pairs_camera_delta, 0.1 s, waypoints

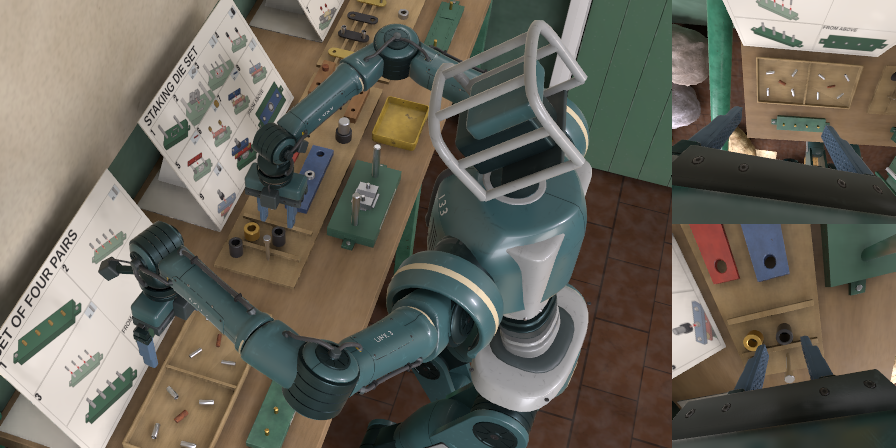R -115 -13 1977, -1 63 77, 95 25 -19, 46. L -256 166 1572, -2 63 77, 46 -68 57, 110. Base. Camera 1608, 2 -63 -77

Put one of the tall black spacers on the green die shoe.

R: position x=+0 y=+4 z=+4 rotation rx=-0.1 ry=-0.2 rz=+0.1 | L: position x=+0 y=+0 z=+0 | base forward=+0 left=+0 turn_left=+0.0
